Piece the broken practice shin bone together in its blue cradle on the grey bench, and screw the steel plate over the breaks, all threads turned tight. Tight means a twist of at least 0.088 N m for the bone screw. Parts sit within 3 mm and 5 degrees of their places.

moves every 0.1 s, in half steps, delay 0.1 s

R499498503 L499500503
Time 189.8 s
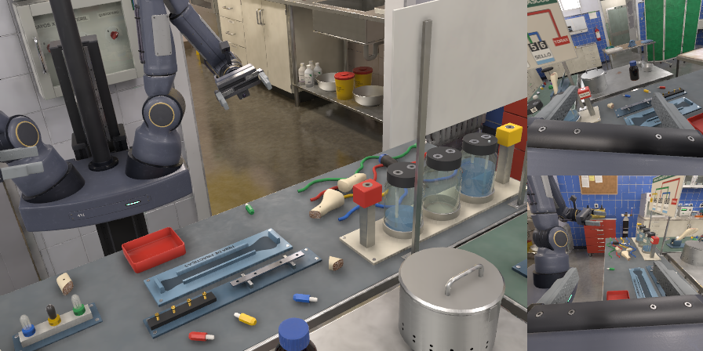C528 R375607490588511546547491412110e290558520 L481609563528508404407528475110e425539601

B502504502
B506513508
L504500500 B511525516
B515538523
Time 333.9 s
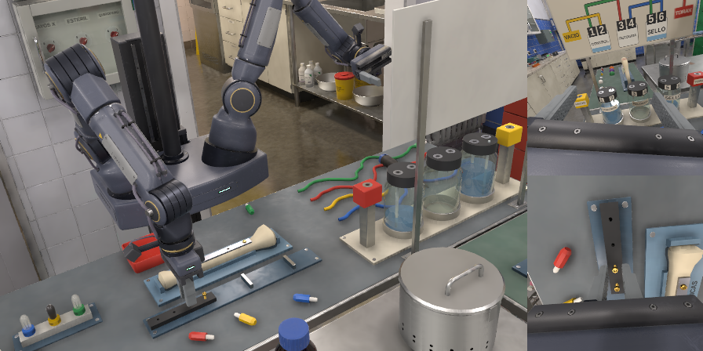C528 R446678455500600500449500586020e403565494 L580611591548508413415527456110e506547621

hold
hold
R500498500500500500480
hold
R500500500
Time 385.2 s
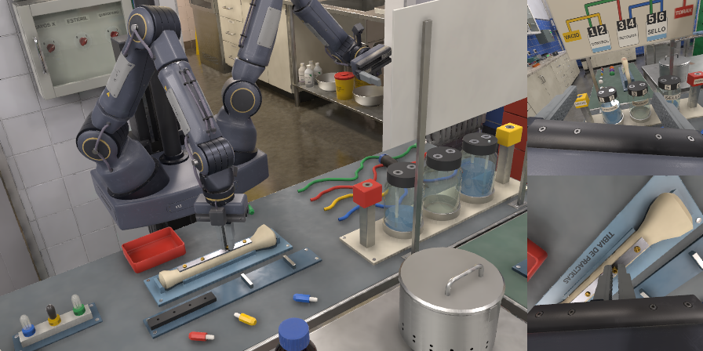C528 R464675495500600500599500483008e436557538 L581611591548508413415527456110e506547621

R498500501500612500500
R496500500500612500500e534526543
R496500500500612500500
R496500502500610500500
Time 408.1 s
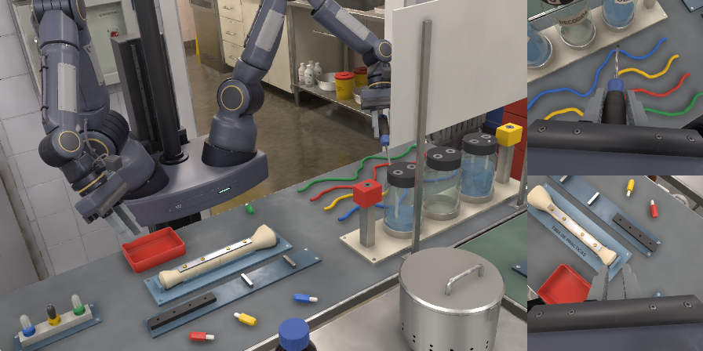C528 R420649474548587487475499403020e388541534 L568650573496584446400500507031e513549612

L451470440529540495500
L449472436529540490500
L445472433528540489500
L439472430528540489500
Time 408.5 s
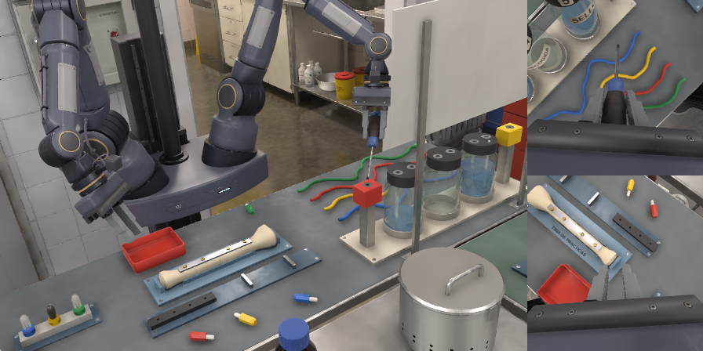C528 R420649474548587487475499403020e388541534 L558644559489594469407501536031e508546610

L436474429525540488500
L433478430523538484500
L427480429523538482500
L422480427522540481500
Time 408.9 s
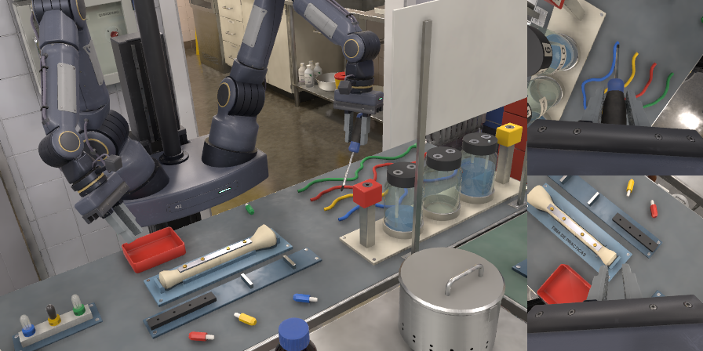C528 R420649473548587487475499403020e388541534 L544639543494599491422501562031e506545606

L417480425522540481500
L410482428518538478500
L406484430515538477500
L401486433515538477500
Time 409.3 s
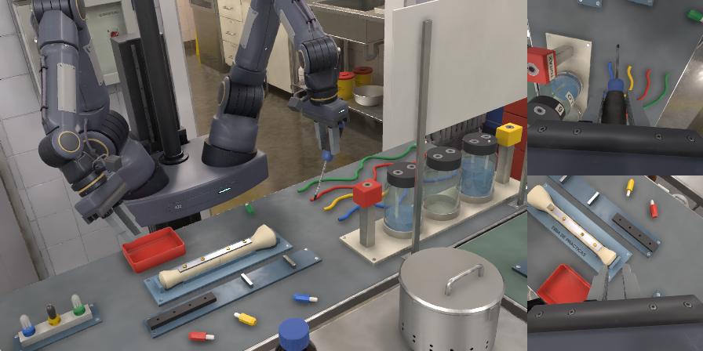C528 R420649473548587487475499403020e388541534 L525635527510599505444501583031e503545596

R499498503 L394488434513538476500
L392492439510536475500
L390492442507536474500
L391494446507534477500
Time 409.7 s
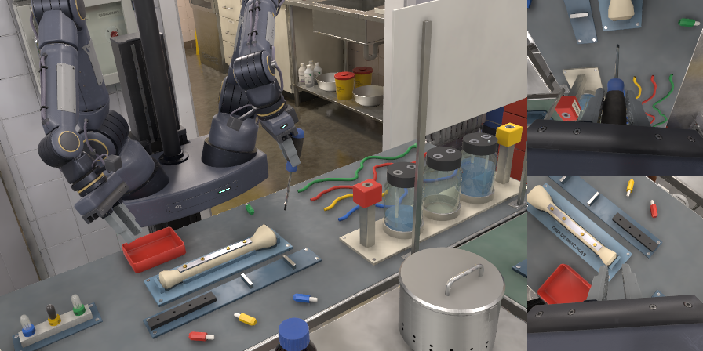C528 R420649473548587487475499403020e388541535 L502633513530595509469501595031e496545581

L391496449505532478500
L399506458503528479500
L418518469503522483500
L440530478501516488500
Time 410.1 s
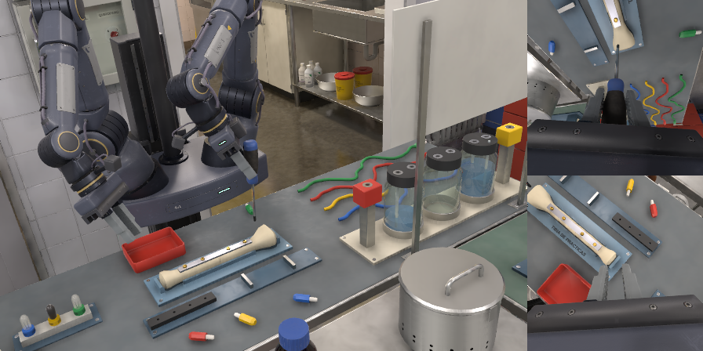C528 R420649473548587487475499403020e388541535 L480633503547588503491501600031e482548568

L470534488500508496500e480518468
L488528497499504498500e494512478
L496514502
hold
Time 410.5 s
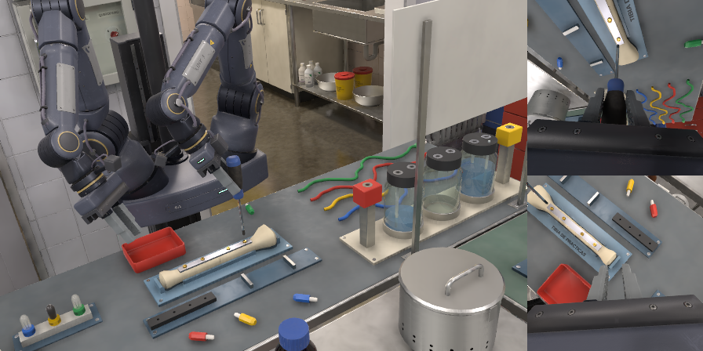C528 R420649473548587487475499403020e388541535 L473640500551586501497500600031e475551560

hold
L501498502
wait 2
L504498503
hold
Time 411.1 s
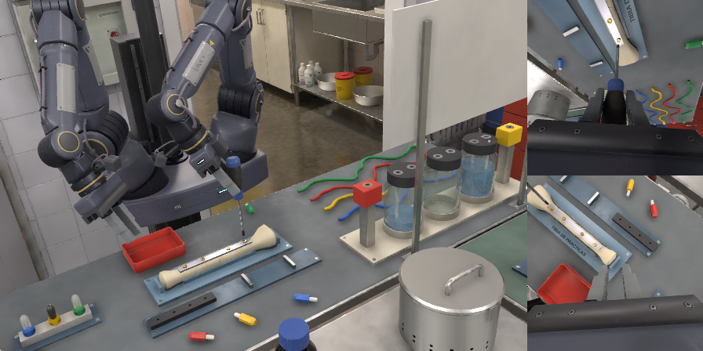C528 R420649473548587487475499403020e388540534 L473640500551586501497501600031e475551560

L504500503
hold
hold
L497504504
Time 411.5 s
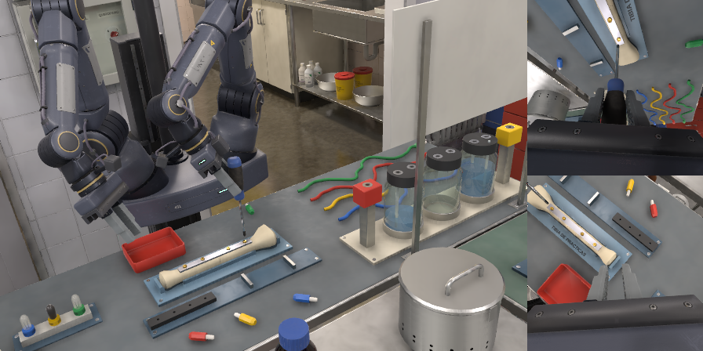C528 R420649473548587487475499403020e388540534 L474640500551586501497501600031e476551560

L495512504
L497514504
L499512503
L499510503
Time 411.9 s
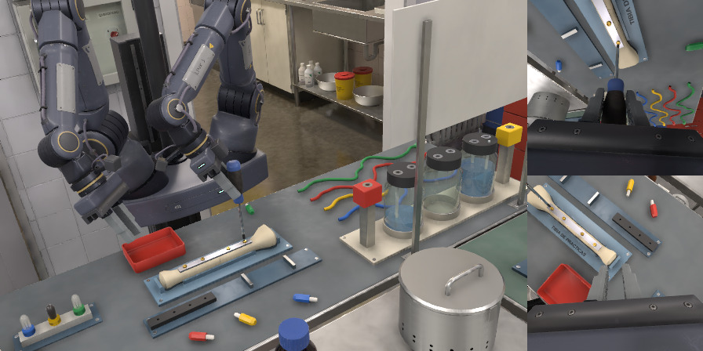C528 R420649473548587487475499403020e388540534 L473643500551586501497501600031e475552559

L499508503
L501506502
L499506503500504500500
L501508502501520502500
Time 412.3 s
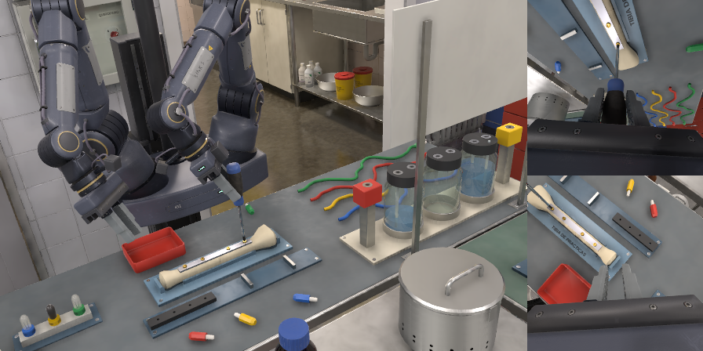C528 R420649474548587487475499403020e388540534 L473644501552586501497501600031e474552558

L501508502501540502500
L502506504501550502500
L499506503501552502500
L499504503501550502500
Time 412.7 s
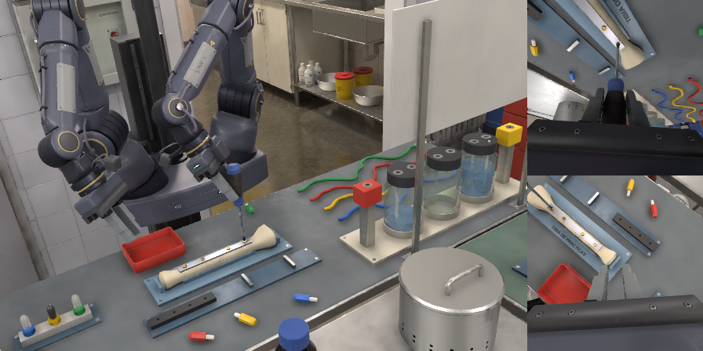C528 R420649474548587487475499403020e388540534 L473644500550585486526500596031e477550562

L499504503501550502500
L499504503504552503500
L499504503504552503500
L499504503503550501500
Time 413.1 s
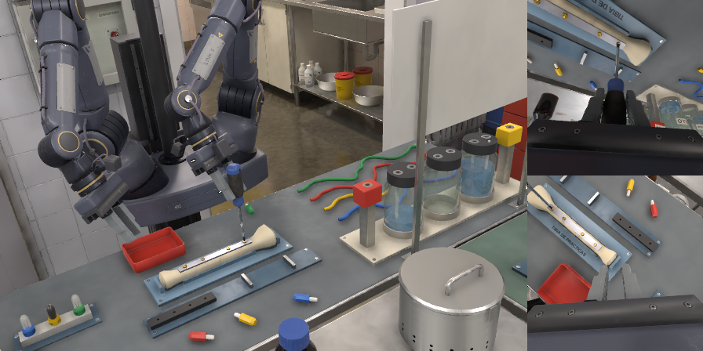C528 R420649473548587487475499403020e388540534 L473644500541586470560499580031e482547569

L499504503503550501500
L499504503503552501500
L500504504503552501500
L500504504503552501500
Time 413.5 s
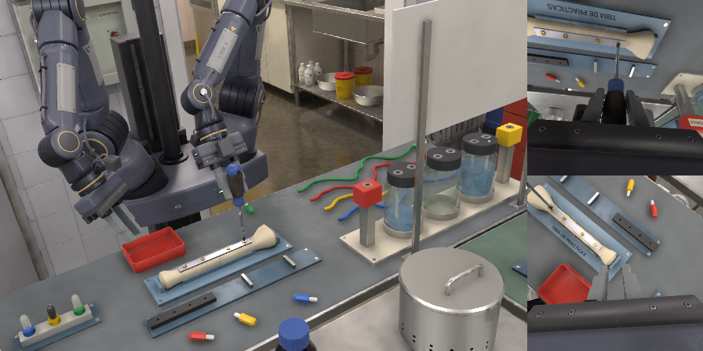C528 R420649473548587487475499403020e388540534 L473644500527586457585499553031e489545576

L500504504503548501500
L498504505502532499500
hold
hold
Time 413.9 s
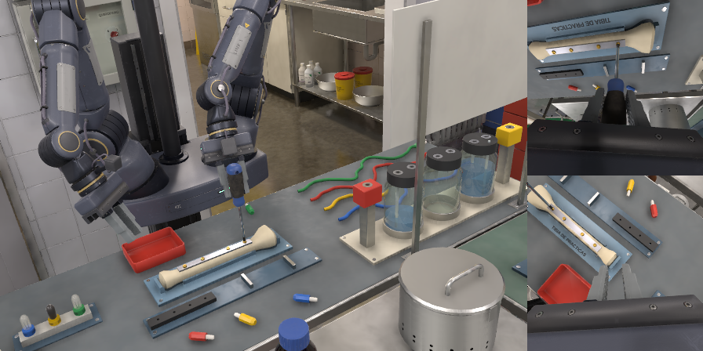C528 R420649474548587487475499403020e388540534 L473644500515586452596499529031e495545582

hold
L499504503503486501500
L500500504501474502500
L500494504501480502500
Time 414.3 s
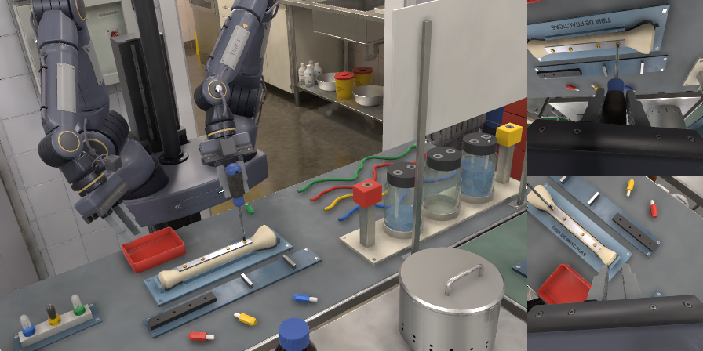C528 R420649474548587487475499403020e388540534 L473644500518586453594499534031e494545581

L497486504501496502500
L489476496500524500500
L481472489500550500500
L475482485501562502500e545510514
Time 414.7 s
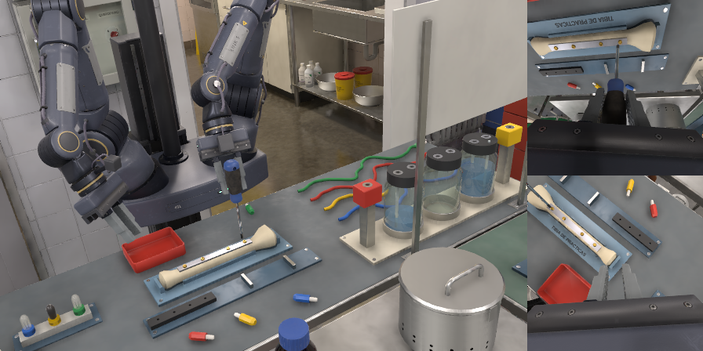C528 R420649473548587487475499403020e388540534 L471641499514587452596499527031e494544582

L472492483499564503500
L472502483499556503500
L474506484500546500500
L483506493500526500500
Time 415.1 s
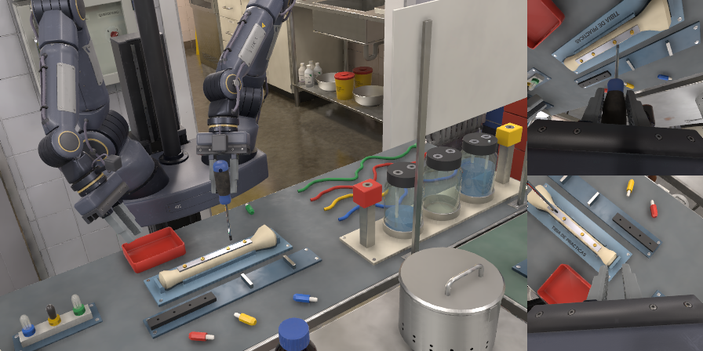C528 R420649473548587487475499403020e388540534 L465640496491587451599501484031e503547583

hold
hold
L501498502
L501500502
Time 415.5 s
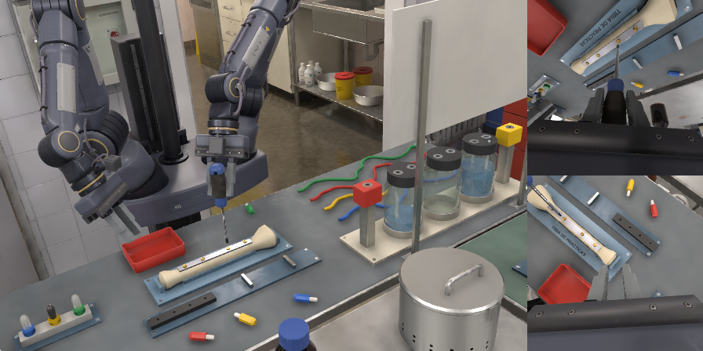C528 R420649474548587487475499403020e388540534 L464641495488587452597501477031e506549581

L501504502
L500510504500502500500
L500512504
L499512503
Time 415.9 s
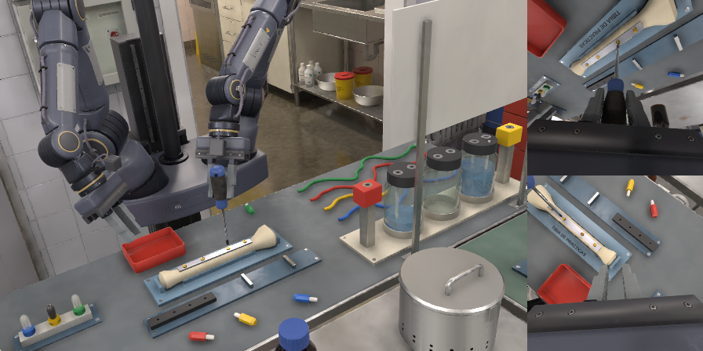C528 R420649473548587487475499403020e388540534 L464642495487587452597501476031e506549580

L498508501
L499506503
L501506502
L500506504500502500500
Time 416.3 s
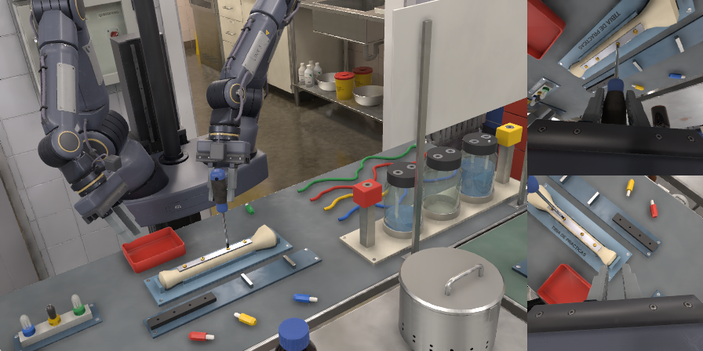C528 R420649473548587487475499403020e388540534 L464644495487587452597501476031e505549579

L499506503500520500500
L499508503502540499500
L501506502502550499500
L502506504500550500500
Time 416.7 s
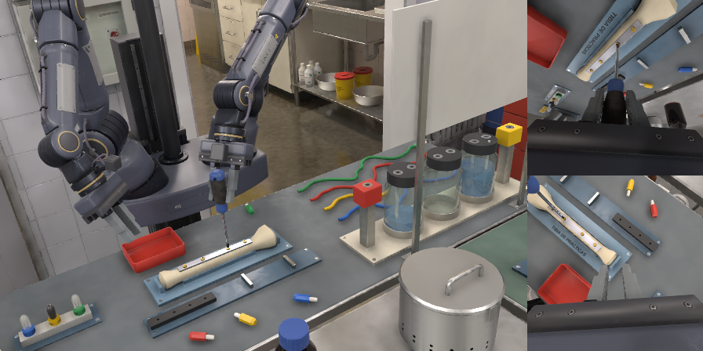C528 R420649473548587487475499403020e388540534 L464644495478587455591501458031e511552578

L502506504500550500500
L499506503499550498500
L499506503501552497500e555560476
L499506503499552498500
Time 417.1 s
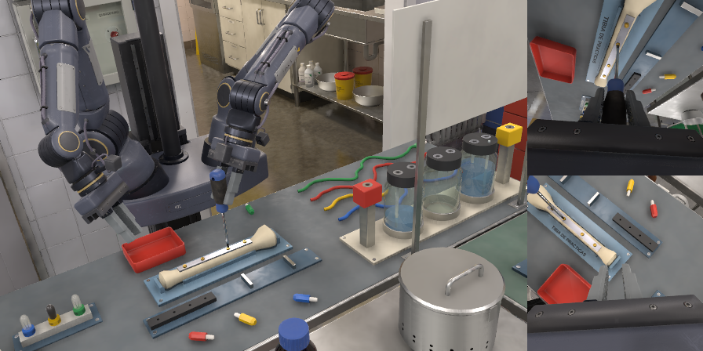C528 R420649474548587487475499403020e388540534 L464644495464587466569500428031e524562576

L501506502500552500500
L499506503500550500500
L499506503500552500500
L499506503499552498500
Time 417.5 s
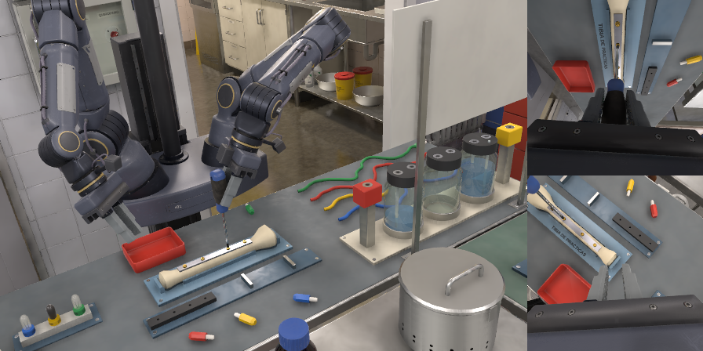C528 R420649474548587487475499403020e388540534 L464644495454587480541501409031e532574570

L499506503500552500500
L499506503500548500500
L497506504500532500500
hold
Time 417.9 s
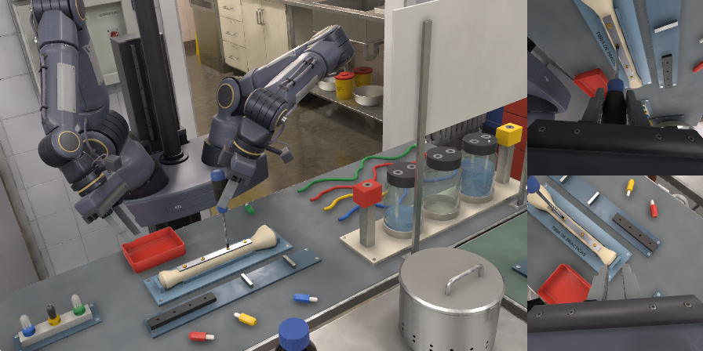C528 R420649473548587487475499403020e388540534 L464644495451587499504501400031e534583562

hold
L497504504498486501500
L499502503500474500500
L499494503500480500500
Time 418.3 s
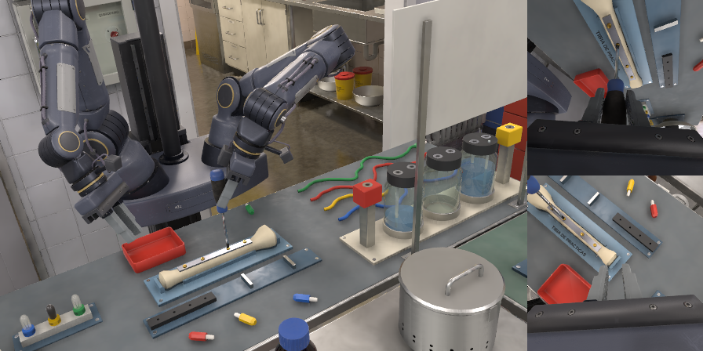C528 R420649474548587487475499403020e388540534 L464644495451587496508500400031e533583563

L498486501500488500500
L487476495500472500500e491474513
L477472489500448500500e477452522
L468480484500434500500e461436521
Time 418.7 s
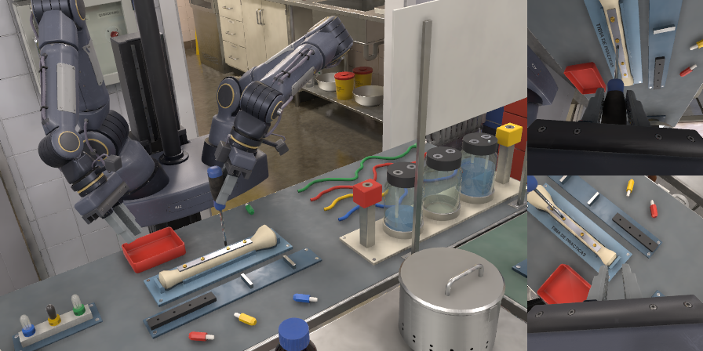C528 R420649473548587487475499403020e388540534 L462641494452587487528500404031e533578566

L464490482500430500500e444432514
L464496480500432500500
L464498480500432500500
L469502482498442501500
